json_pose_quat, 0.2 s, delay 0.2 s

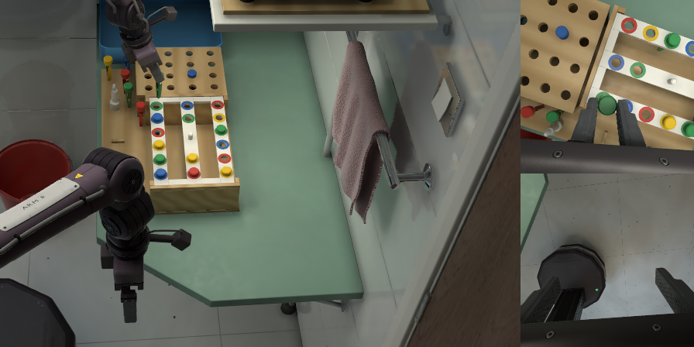R 421 -308 1062, 0 0 -100, 0 -100 0, 110. L 481 349 950, 33 10 -94, 27 -96 0, 21. Base. Camera 446 -1114 2317, 14 64 -76, 99 -10 9
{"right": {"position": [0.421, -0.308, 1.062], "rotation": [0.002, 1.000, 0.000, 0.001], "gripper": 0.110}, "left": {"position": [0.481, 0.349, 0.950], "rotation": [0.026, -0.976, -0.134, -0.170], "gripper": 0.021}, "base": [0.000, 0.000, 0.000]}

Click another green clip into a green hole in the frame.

{"right": {"position": [0.420, -0.309, 1.063], "rotation": [0.001, 1.000, 0.000, 0.002]}, "left": {"position": [0.545, 0.314, 0.949], "rotation": [0.020, -0.979, -0.109, -0.171], "gripper": 0.000}}
